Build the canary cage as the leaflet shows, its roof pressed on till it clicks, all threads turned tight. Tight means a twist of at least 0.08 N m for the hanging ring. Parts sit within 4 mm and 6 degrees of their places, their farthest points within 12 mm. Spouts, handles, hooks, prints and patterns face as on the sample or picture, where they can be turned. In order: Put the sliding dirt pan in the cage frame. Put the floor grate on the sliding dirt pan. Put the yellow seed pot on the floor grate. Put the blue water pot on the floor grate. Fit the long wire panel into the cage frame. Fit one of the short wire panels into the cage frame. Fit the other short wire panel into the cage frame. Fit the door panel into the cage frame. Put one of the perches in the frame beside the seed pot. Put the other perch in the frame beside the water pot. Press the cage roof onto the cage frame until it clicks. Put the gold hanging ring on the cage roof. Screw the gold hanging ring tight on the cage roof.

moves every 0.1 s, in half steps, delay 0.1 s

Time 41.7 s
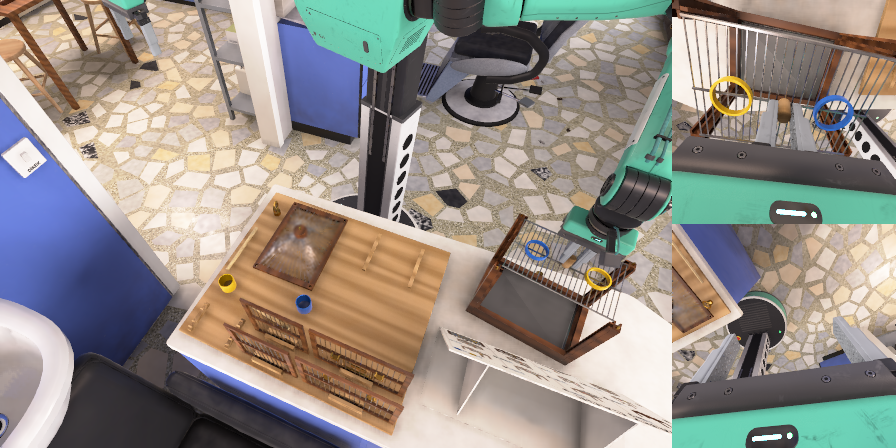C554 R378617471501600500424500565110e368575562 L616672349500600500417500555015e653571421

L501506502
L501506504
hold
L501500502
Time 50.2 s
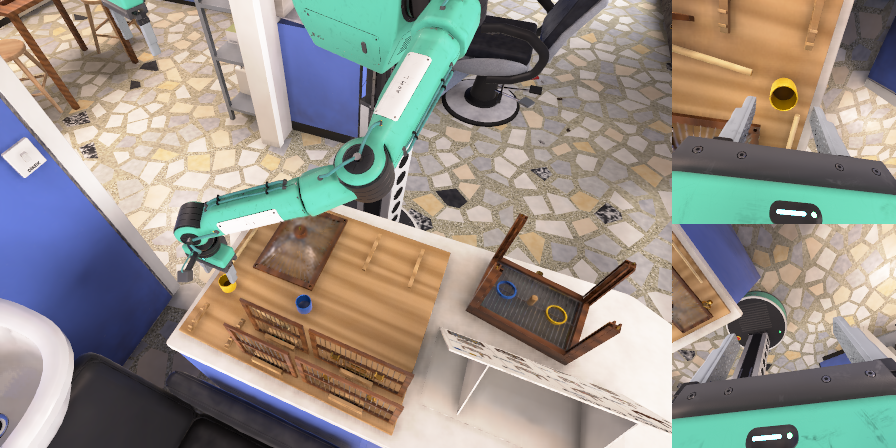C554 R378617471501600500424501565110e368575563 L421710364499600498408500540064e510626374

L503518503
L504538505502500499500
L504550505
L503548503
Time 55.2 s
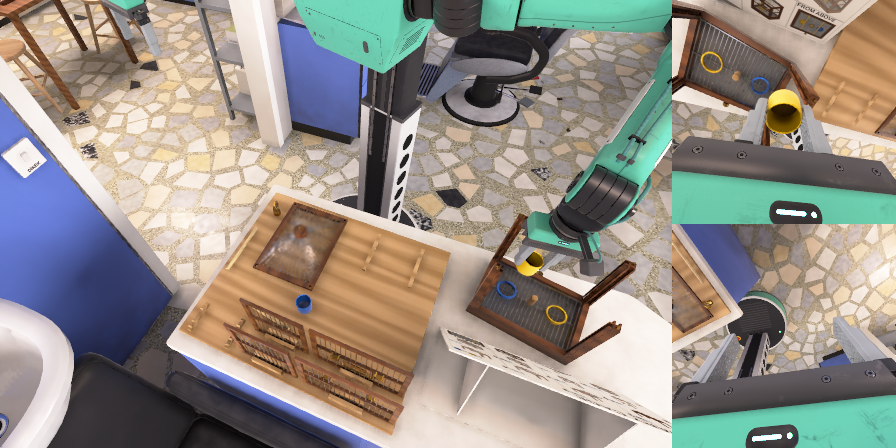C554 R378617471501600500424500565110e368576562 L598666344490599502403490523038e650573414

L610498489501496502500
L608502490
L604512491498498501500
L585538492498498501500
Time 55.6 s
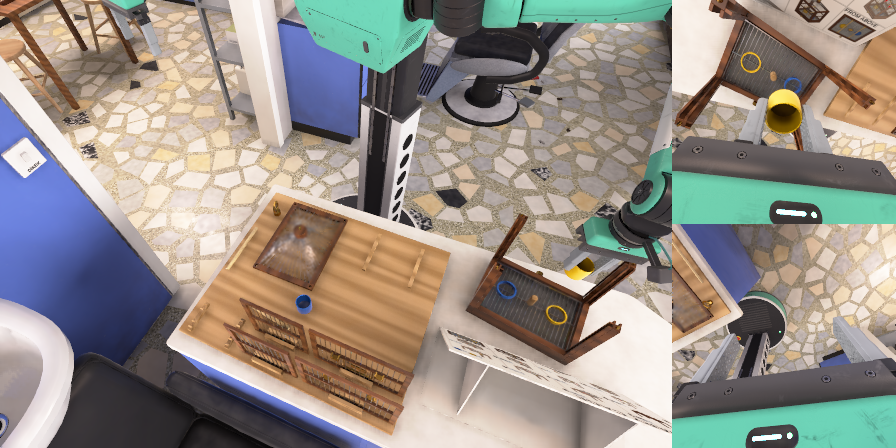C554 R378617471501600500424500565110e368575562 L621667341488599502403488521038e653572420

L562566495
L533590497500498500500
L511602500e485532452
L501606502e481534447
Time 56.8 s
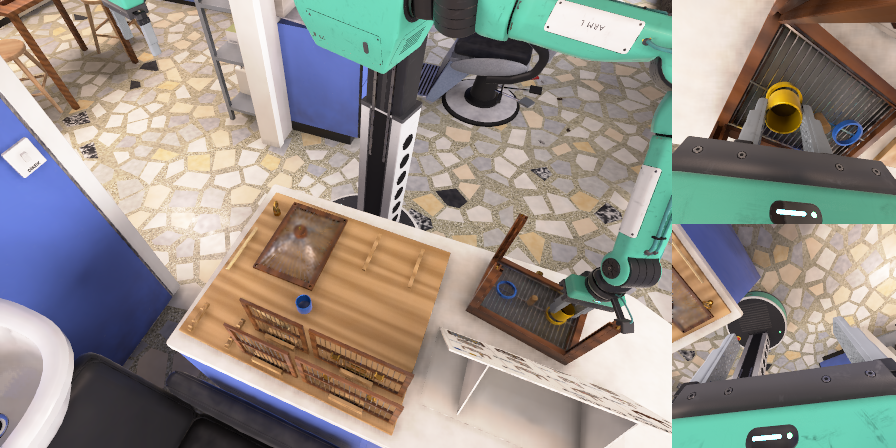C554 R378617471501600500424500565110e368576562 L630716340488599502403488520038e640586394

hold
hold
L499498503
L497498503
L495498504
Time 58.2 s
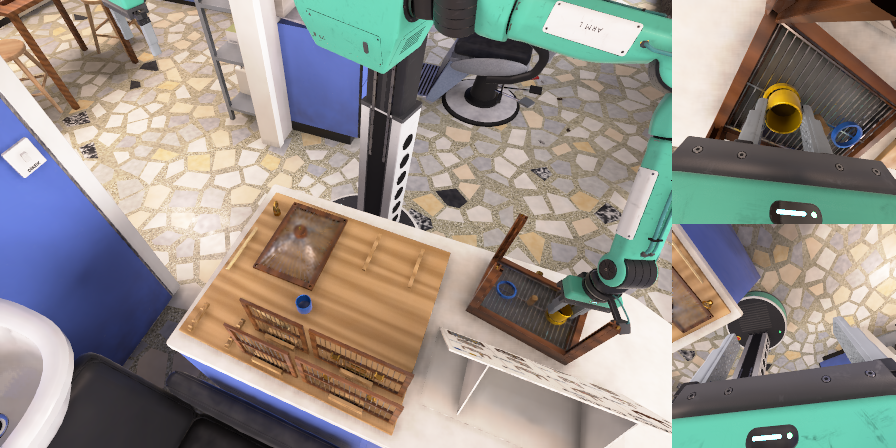C554 R378617471501600500424500565110e368576562 L629717340488599502403488520038e639586392

L503502503499500498500
L503500503498500494500
L501500504498500490500
L497500503497500486500
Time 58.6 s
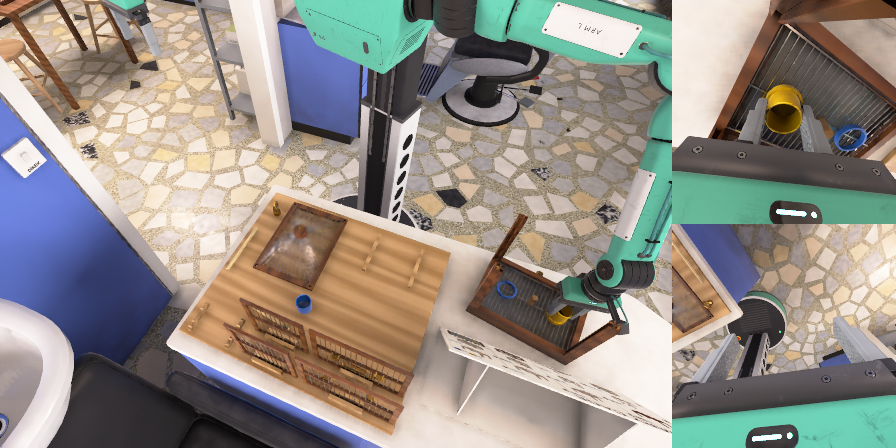C554 R378617471501600500424500565110e368576562 L630718340492600501402492520038e639586392

L497500503497500486500
L496500501496500489500
L498502501
L497504503499500498500
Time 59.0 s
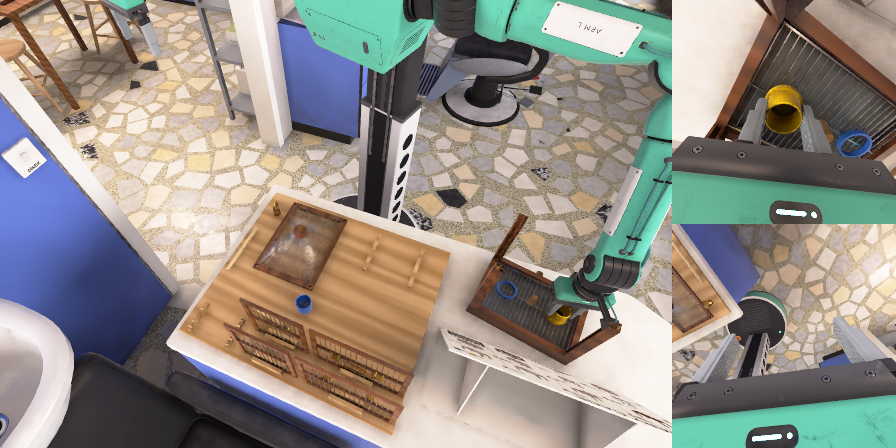C554 R378617471501600500424500565110e368576562 L629719340500600498402500520038e639586391

hold
hold
L499502503500500500514
L499500503
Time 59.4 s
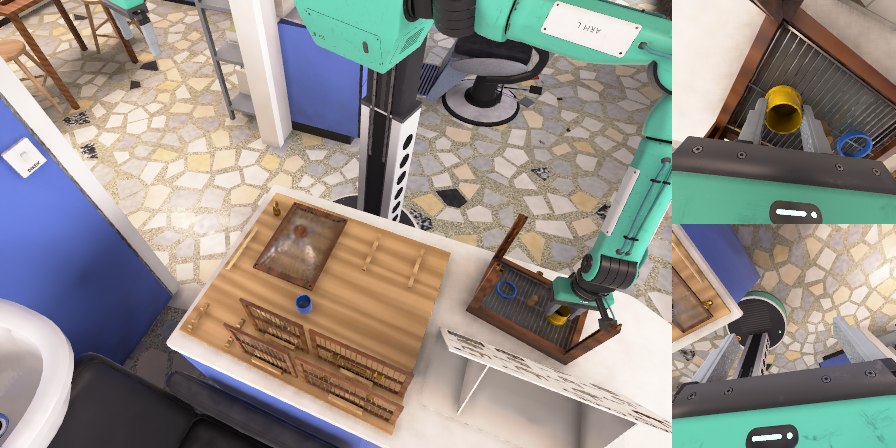C554 R378617471501600500424500565110e368576562 L629719340500600499402501520050e638586391

L501494502
L501472502
L499450503
L500424504e528468545
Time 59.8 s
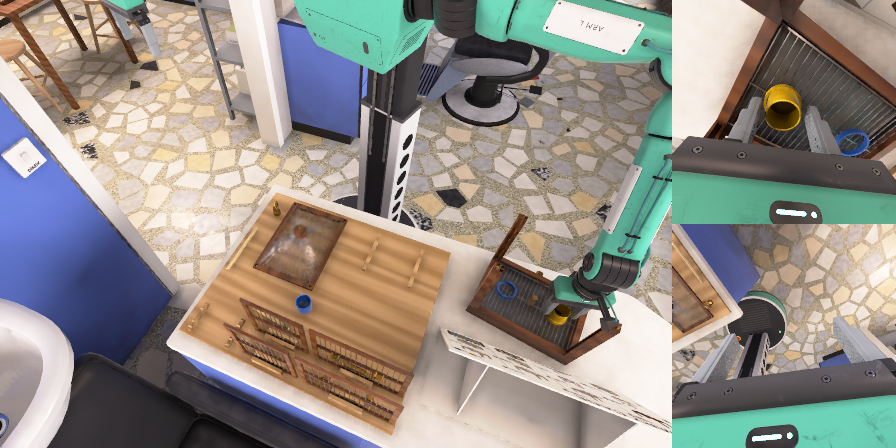C554 R378617471501600500424500565110e368576562 L629714340500600499402501520052e641584395

L501404504e532460554
L501392502e533462560
L498388501
L498390501
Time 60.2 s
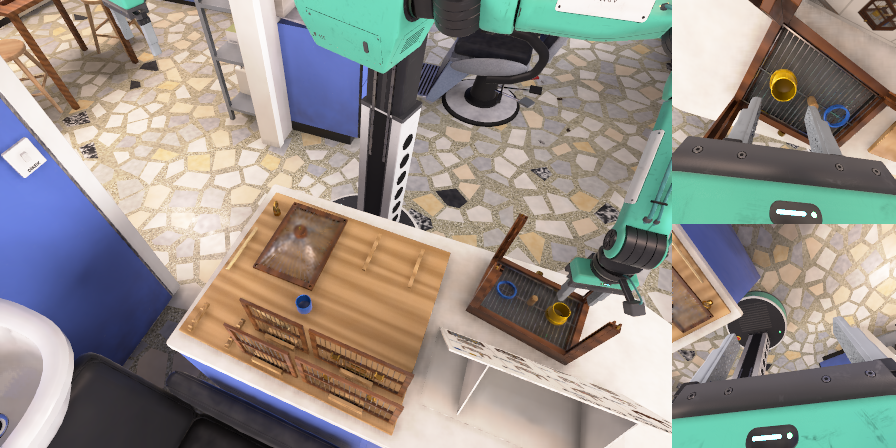C554 R378617471501600500424500565110e368576562 L629692340501600498402501520052e648575408

L494392502501502502512
L474402504501504502500
L448420505500508500500
L421452506500512500500e499502498
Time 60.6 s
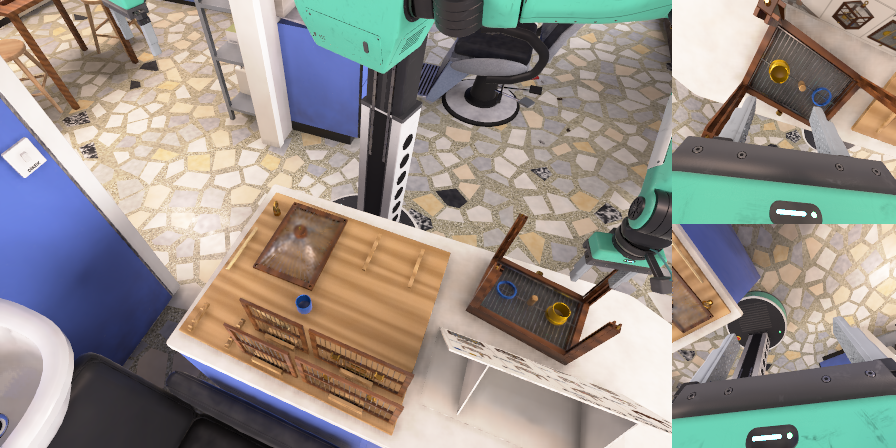C554 R378617471501600500424500565110e368575562 L623672340500600498403501523064e651570416

L400478508503514501500
L392494509503514501500
L390500509500514500500
L392500511500514500500
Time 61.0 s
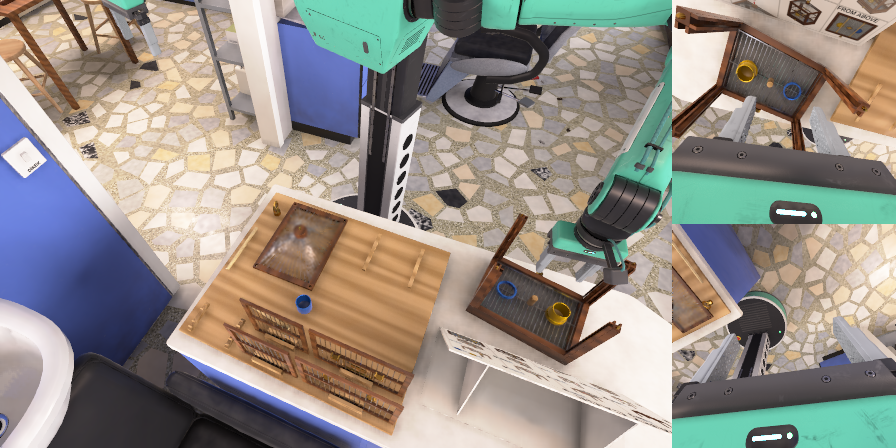C554 R378617471501600500424500565110e368576562 L601669341500600499405501533064e649572410

L392498510501516502500
L390500511501516502500
L390504509500514500500
L393510508500514500500
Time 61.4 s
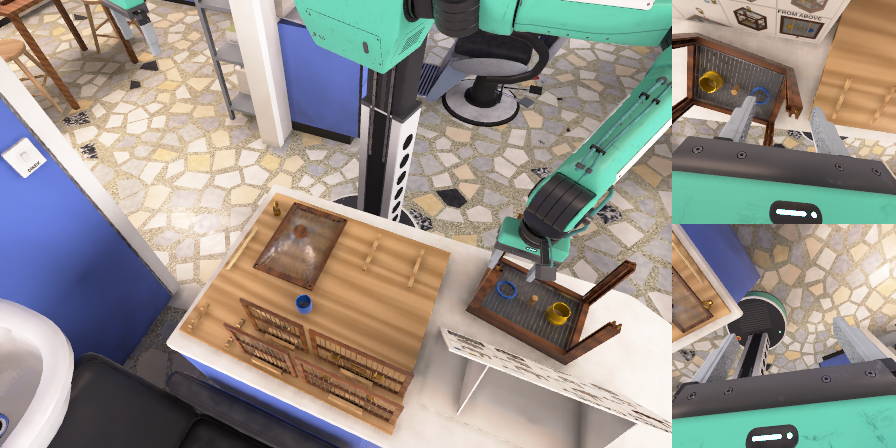C554 R378617471501600500424500565110e368576562 L577670343500600499410500543064e643578398

L395520507500514500500
L399530510500514500500
L399538510501514502500
L400540509499514503500
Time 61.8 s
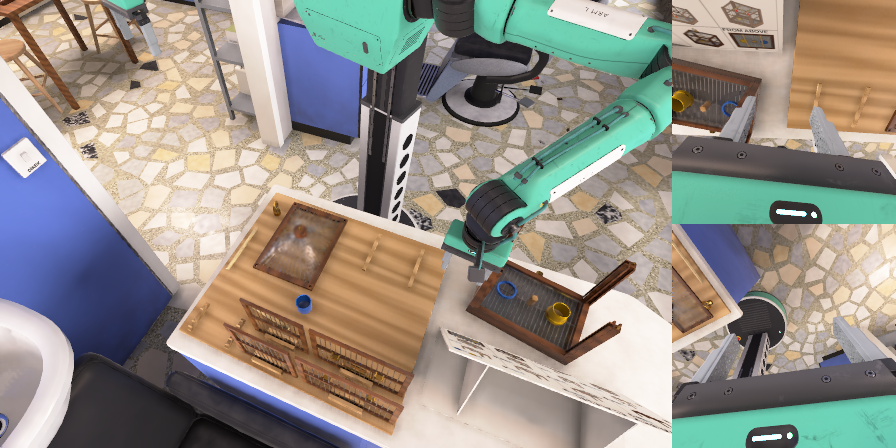C554 R378617471501600500424500565110e368576562 L555676344500600500415500552064e632587384

L400540509498514501500
L402540509500514500500e424546438
L402542509500514500500
L402540507500514500500
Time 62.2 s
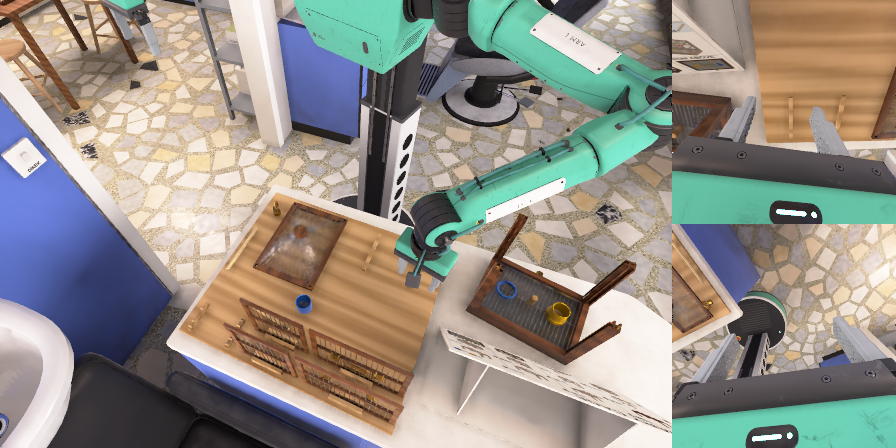C554 R378617471501600500424500565110e368576562 L533685345500600500421500561064e617597371

L402542509500514500500
L402540509499514503500
L402540509499514503500
L402540509500514500500e401540468
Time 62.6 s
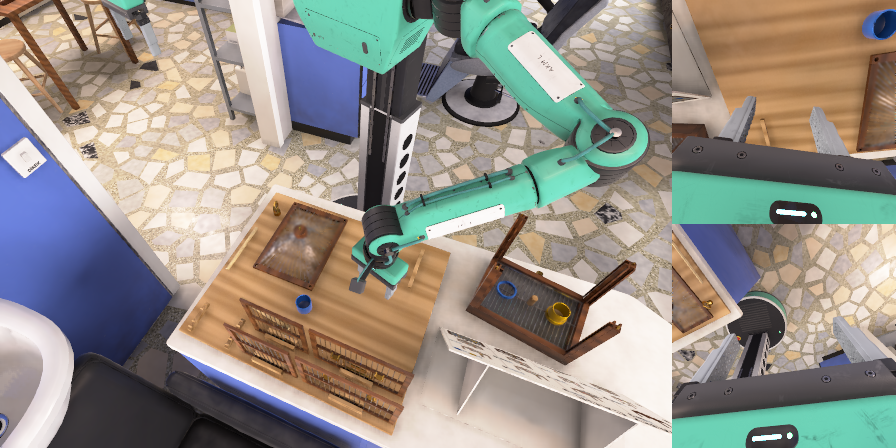C554 R378617471501600500424500565110e368576562 L511695347500600500427500569064e598608362

L402542509500514500500
L402540507498514501500
L402542509500512500500
L404540508501512502500
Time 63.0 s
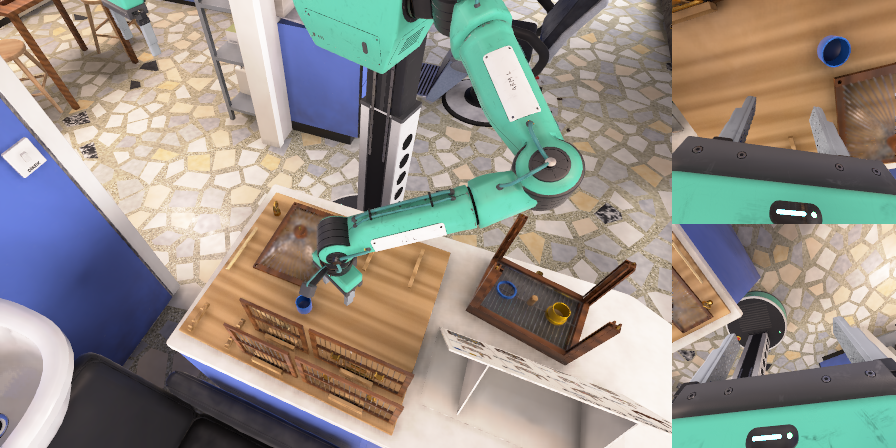C554 R378617471501600500424500565110e368576563 L490704348500600500435500576064e576617358

L412536507499512503500
L429528506498510501500
L453520506500508500500
L477510503
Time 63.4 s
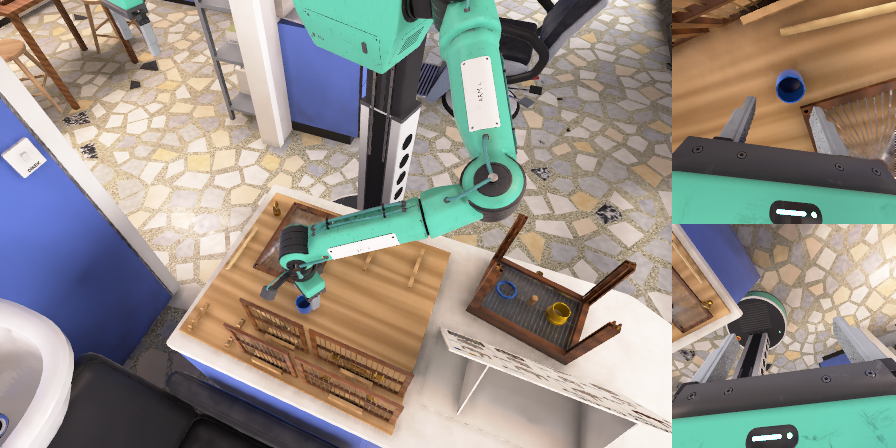C554 R378617471501600500424500565110e368576563 L474711349500600500441500581064e561623359

L494502502
hold
hold
hold
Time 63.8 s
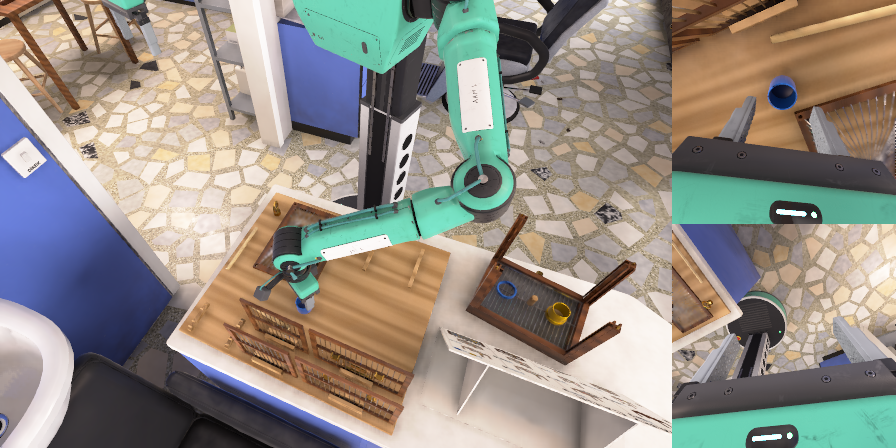C554 R378617471501600500424500565110e368576563 L473712349500600500441500581064e560623359

hold
L504498500
L506498500
hold
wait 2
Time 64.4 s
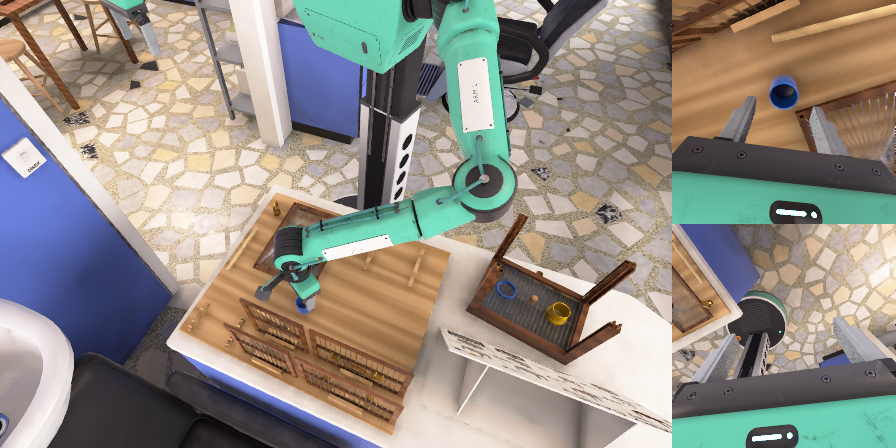C554 R378617471501600500424500565110e368576563 L473712349500600500441500581064e560623359

L502516499498500501500e487502501
L499536498
L499546498497498499500
L500546500
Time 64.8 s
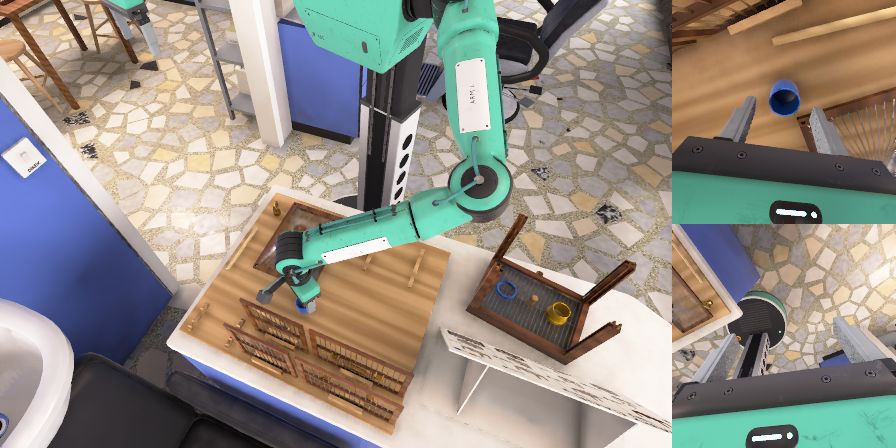C554 R378617471501600500424500565110e368575563 L473718349500600499441501581064e558625360

L502536499
L503524501
L503512501
hold
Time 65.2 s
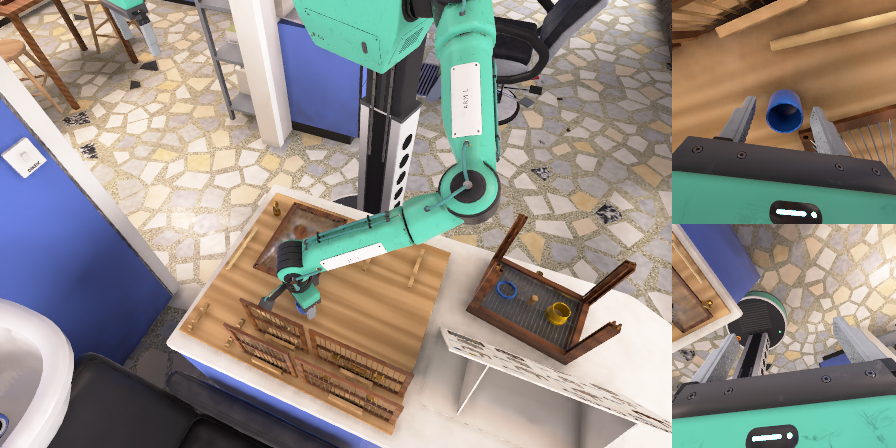C554 R378617471501600500424500565110e368575563 L473724349501600499441501580064e556629361

hold
L503496501500500500471
hold
hold
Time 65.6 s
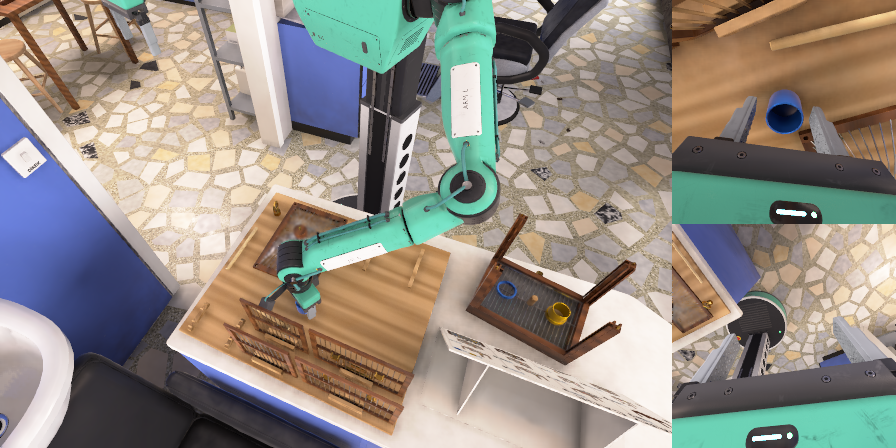C554 R378617471501600500424500565110e368575563 L473724349501600499441501580040e556629361

hold
hold
hold
L504480500500500500496
L512460502
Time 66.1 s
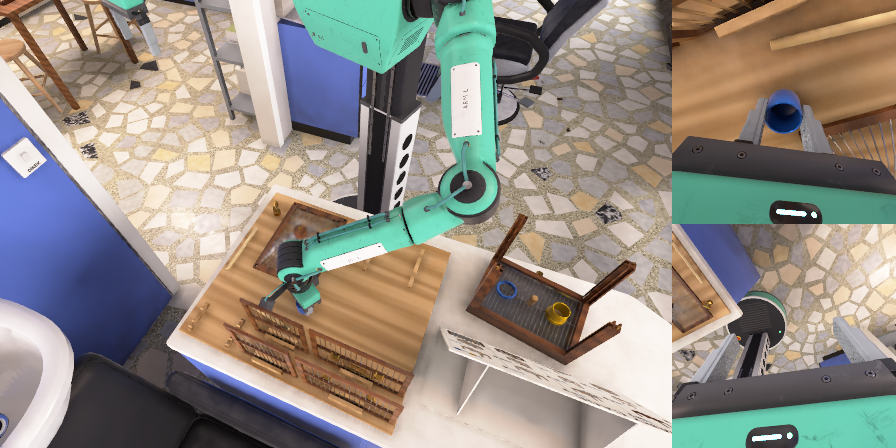C554 R378617471501600500424500565110e368575563 L473723349501600499441501580038e557628361

L538450502
L565452506498502501500
L587450507e580460490
L593448506499500498500
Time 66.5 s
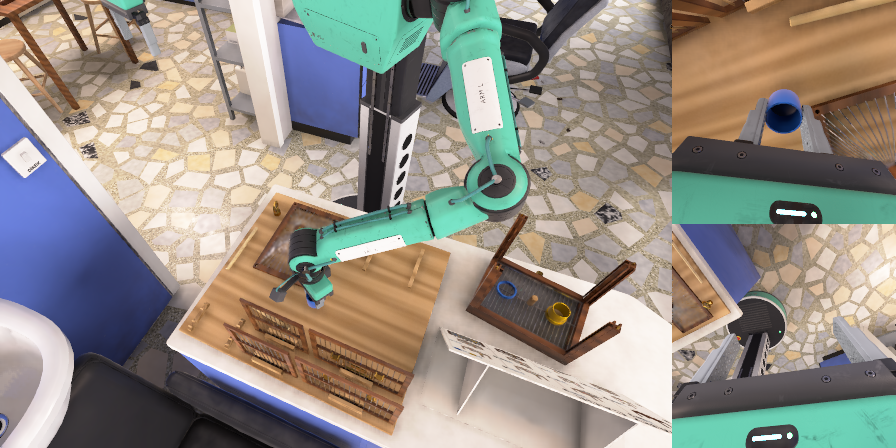C554 R378617471501600500424501565110e368576563 L488711350500600497441502581038e571621358

L595446507499500498500
L595446507
L595448507499500498500
L595448507499500496500
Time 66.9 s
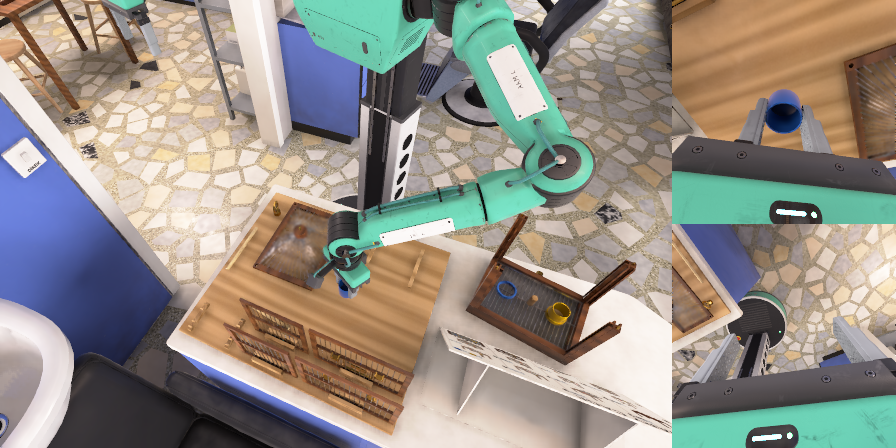C554 R378617471501600500424500565110e368576563 L505701351501600497441503581038e591611360

L595446507499502496500
L595446507
L595446507497500499500
L595446507497500499500
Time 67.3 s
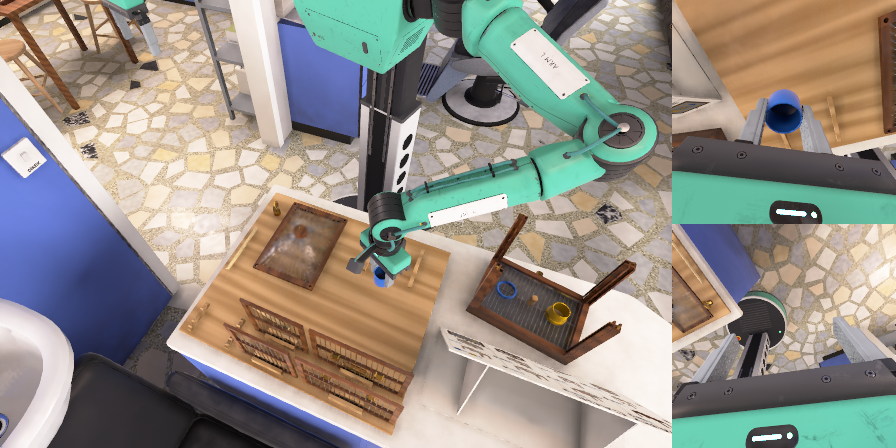C554 R378617471501600500424500565110e368576562 L526690352502600495442506581038e611601367

L594446508
L594446508499502498500
L594448508499502496500
L595448507
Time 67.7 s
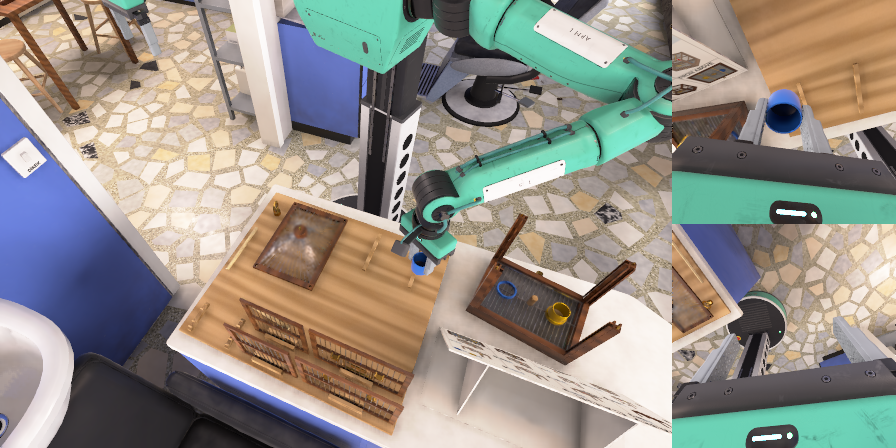C554 R378617471501600500424500565110e368576562 L549677354504600494443508582038e628590380

L595448507497500499500
L595448507497500499500
L596454509e556458581
L600464508499500496500e550464583
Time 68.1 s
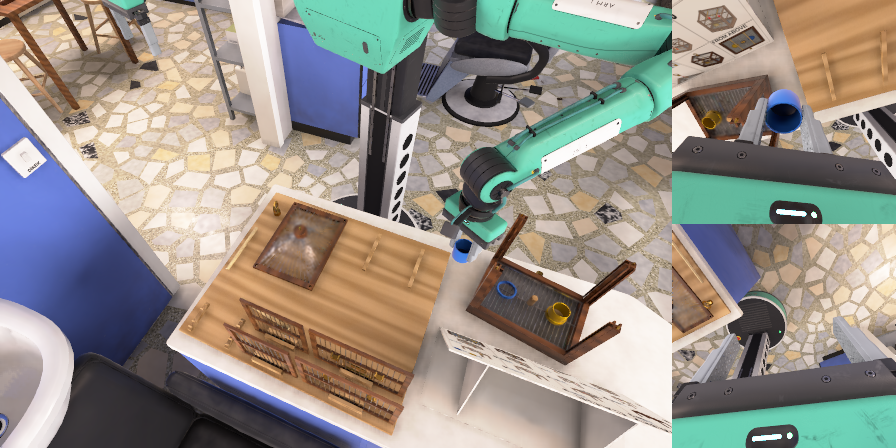C554 R378617471501600500424500565110e368575562 L567668355504600493443509582038e643579397

L602476509497500497500e545464586
L605486510e538462586
L606492507497500499500e530464581
L604496508497502497500e523468575
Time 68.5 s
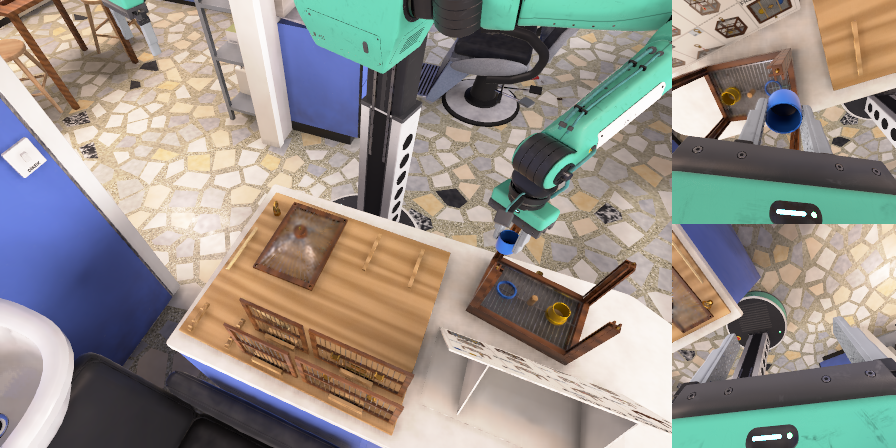C554 R378617471501600500424500565110e368575562 L589664356506599491443511582038e651571416

L585504507
L561516506
L531544503
L512572502
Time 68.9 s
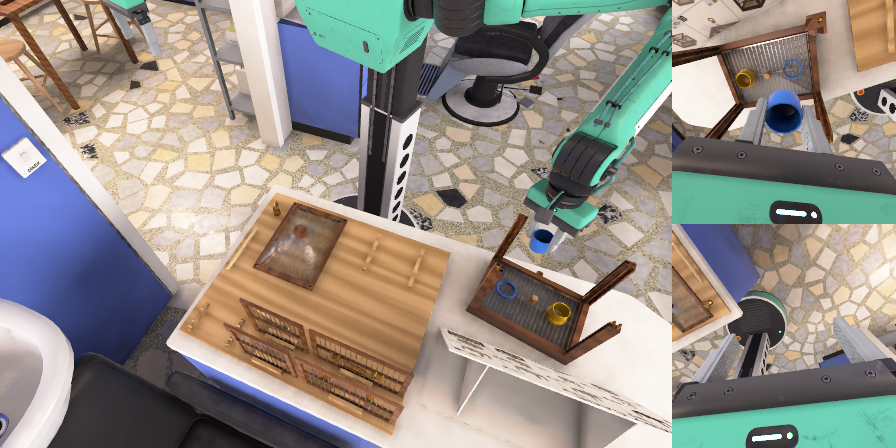C554 R378617471501600500424500565110e368575562 L603669358506599490444512582038e653568423

L503592501e486522448
L501602502e483532442
L499606503e479538435
L500604504e473538431
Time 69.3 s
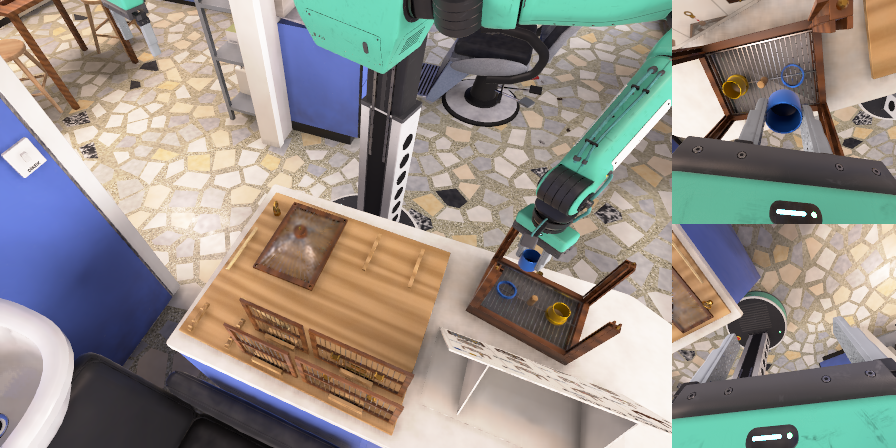C554 R378617471501600500424500565110e368576562 L603691357507599490444512582038e649574411

L501600504e472536434
L501594504
L499572503
L500550504
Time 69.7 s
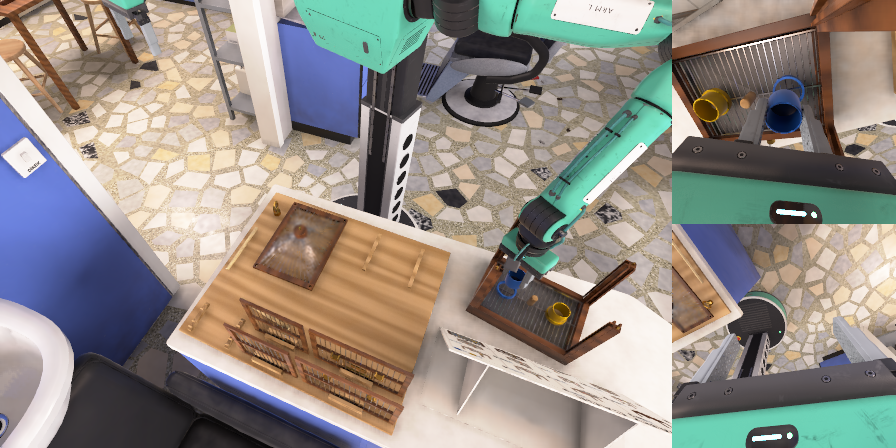C554 R378617471501600500424500565110e368576562 L603711357507599490444512582038e643581397

L501524502
L501506504
hold
hold
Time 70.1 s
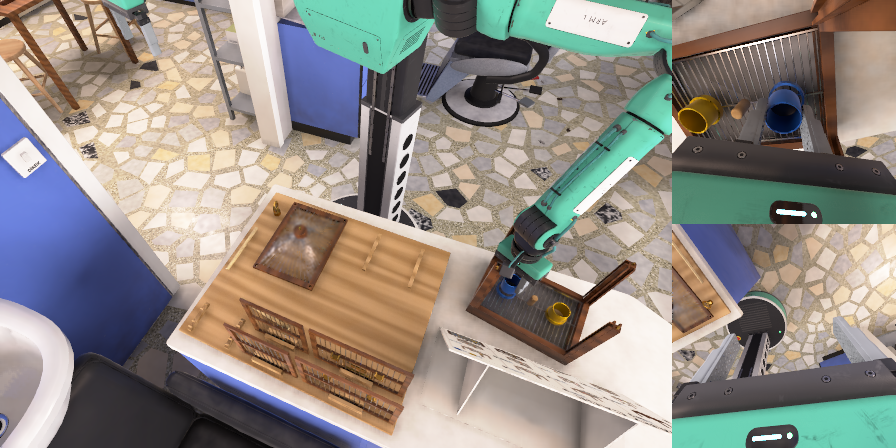C554 R378617471501600500424500565110e368576562 L603714358507599490444512582038e641583395

hold
hold
L498498501
hold
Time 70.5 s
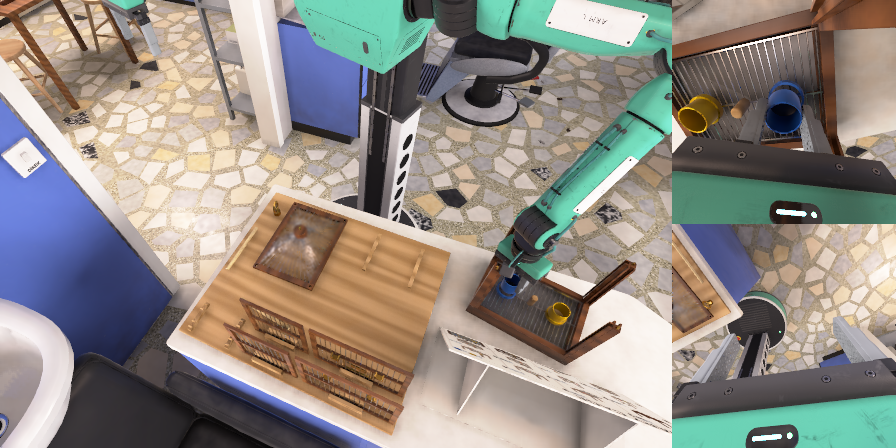C554 R378617471501600500424500565110e368576562 L603714357507599490444512582038e641583395

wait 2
L501500502
L501504502
L501508502
L501510502497498499500
